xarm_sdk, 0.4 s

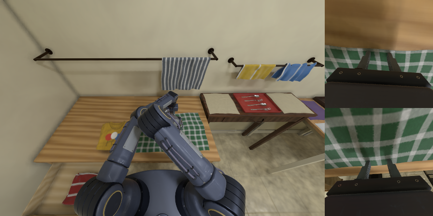R 341 -76 839, -37 1 -93, 0 -100 -1, 46. L 645 -70 839, 7 0 -100, 0 -100 0, 45. Base. Head 0 49. Camera 52 0 1598, 66 0 -75, 0 -100 0
right.set_servo_cartesian([341.0, -76.5, 839.0, -179.7, 21.7, 0.0])
right.set_gripper_position(353)
left.set_servo_cartesian([644.6, -70.0, 838.7, -179.8, -3.9, -0.1])
left.set_gripper_position(350)
base.move(0.0, 0.0, 0.0)
head.move(0.0, 48.8)

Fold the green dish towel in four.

right.set_servo_cartesian([340.2, -76.3, 832.8, -179.7, 21.7, 0.1])
right.set_gripper_position(330)
left.set_servo_cartesian([643.5, -70.5, 832.8, -179.8, -5.0, -0.1])
base.move(-0.1, 0.0, 0.0)
head.move(-0.1, 48.7)
